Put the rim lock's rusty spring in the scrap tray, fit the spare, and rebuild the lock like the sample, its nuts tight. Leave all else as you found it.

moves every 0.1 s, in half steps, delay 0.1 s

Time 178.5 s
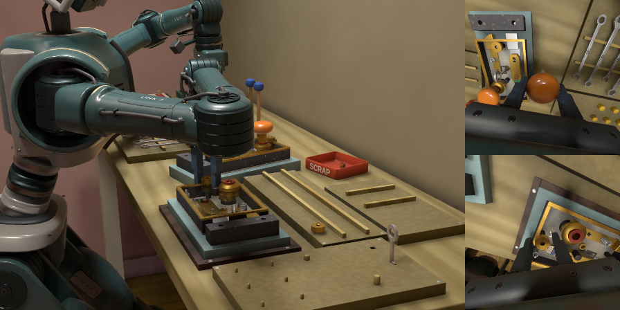C516 R485608567500600500579500439034e496560493 L484583652500600500467500594051e441544712

R500488500
R500482500500500500504
R507476495500490500500
R517476484500476500500
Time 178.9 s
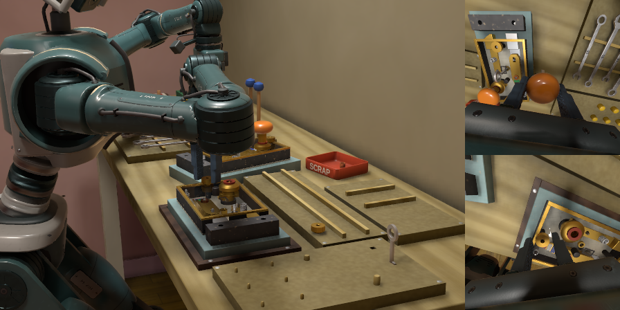C516 R485606567500600500579501439036e496559493 L484583652500600500467500594051e441544712

R536482468500454500500
R556488454500430502500
R568496443500414502500
R571500439502408500500
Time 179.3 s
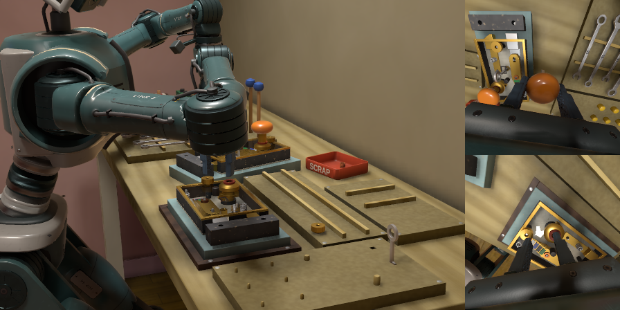C516 R493601561499600500595501469038e492558486 L483583652500600500467500594051e441544712

R569504439502408500500
R572506441500408500500e470498463
R574506440500406498500
R573508438502404498500
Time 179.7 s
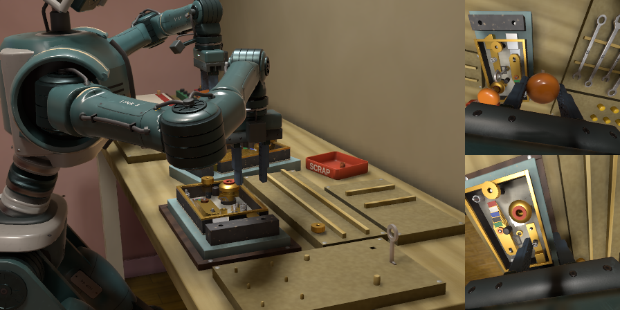C516 R508602547499600500593501537038e485559477 L484583652500600500467500594051e441543712

R573512438500402500500
R573516438500402500500
R570520441500404498500
R559530449500408498500
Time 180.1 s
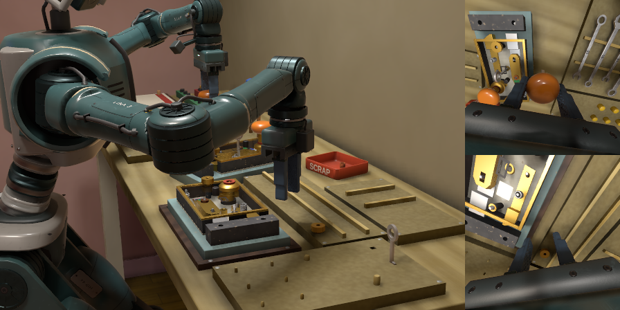C516 R525605533499600500545500589038e481560473 L484583652500600500467500594051e441543712

R545538462500418498500
R527534480500440498500
R511524494500464500500
R502512500500484500500
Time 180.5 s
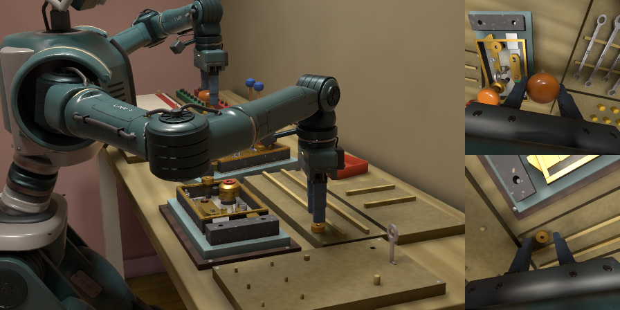C516 R535612525500600500488500599038e481562472 L484583652500600500467500594051e441543712

hold
hold
R500502500
R502506502
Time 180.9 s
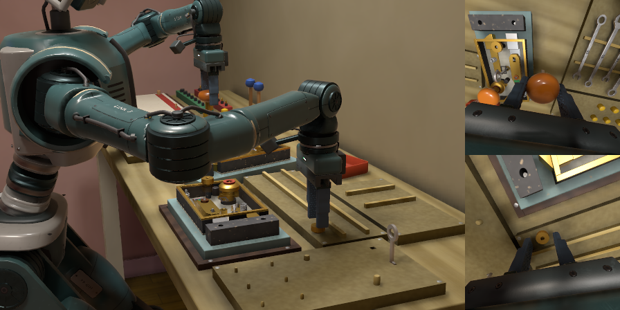C516 R535614525500600500481500598038e481563473 L484583652500600500467500594051e441543712

R500514502
R500520500
R500518500
R500510500
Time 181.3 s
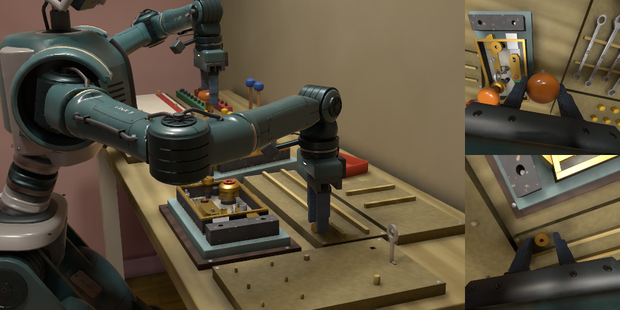C516 R535617525500600500481500598038e481564473 L484583652500600500467500594051e441543712

R500504500
hold
hold
R500500500500500500475
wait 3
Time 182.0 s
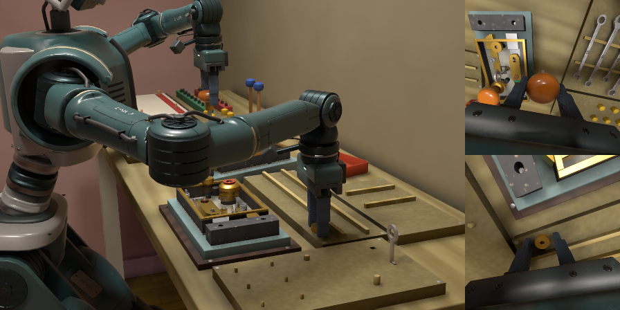C516 R535618525500600500481500598038e481564473 L484583652500600500467500594051e441543712

hold
hold
hold
hold
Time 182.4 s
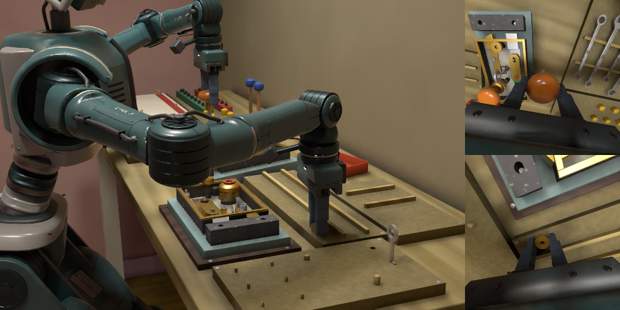C516 R535618525500600500481500598023e481564473 L484583652500600500467500594051e441543712

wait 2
R500494500
R498486500
R496478501500494500500
R490470500500486500500
R470458502500478500500
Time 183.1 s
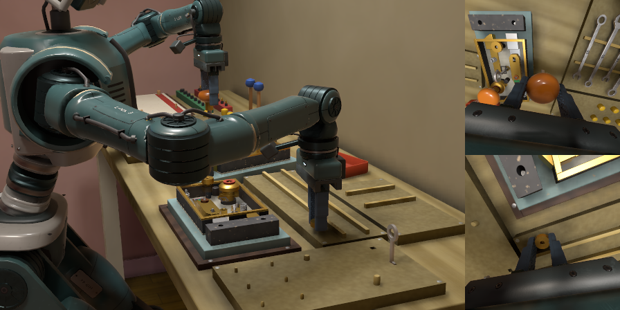C516 R535615525500600500479500598023e481564473 L484583652500600500467500594051e441543712

R450450506500472500500
R428452508500468500500
R415464511500468500500e468480472
R406476511500470502500
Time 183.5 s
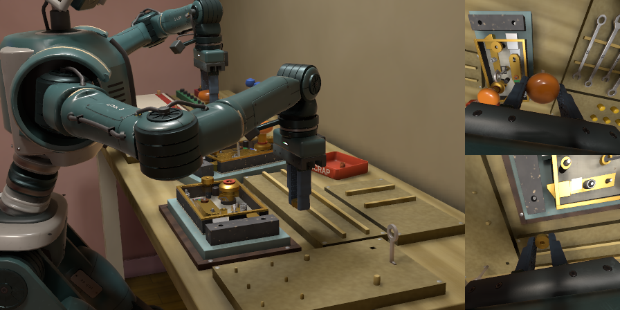C516 R525605526501600500460500592023e476560469 L484583652500600500467500594051e441543712

R404486511500470502500
R413494511500470502500
R426502509500470502500
R452510506500476502500
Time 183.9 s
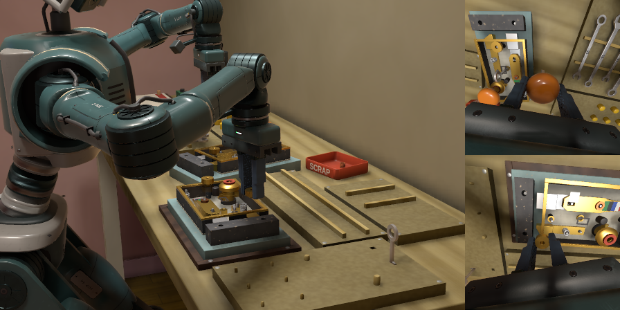C516 R505601529501600500440500580023e469558463 L483583652500600500467500594051e441544712

R476516503500482502500
hold
R498504500500498500500
hold
